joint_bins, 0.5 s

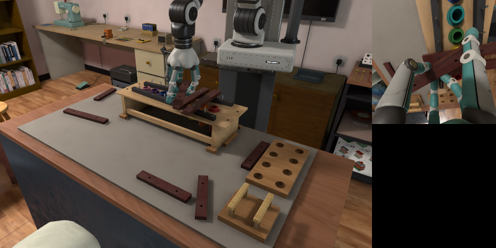R joints 16 18 114 0 48 -117, 517 -132 206, 0 0 -100, -20 98 -1, 30, tips 0 -23 147, 95 -31 143, 13 18 146, -13 19 146, -96 -31 142. Torso joints 711. Base. Camera 1327 190 571, -81 -31 -50, -36 93 0

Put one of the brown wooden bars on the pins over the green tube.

151 105 164 128 114 175 24 128 128 128 128 128 128 129 128 128 127 128 128 128 128 128 128 128 128 128
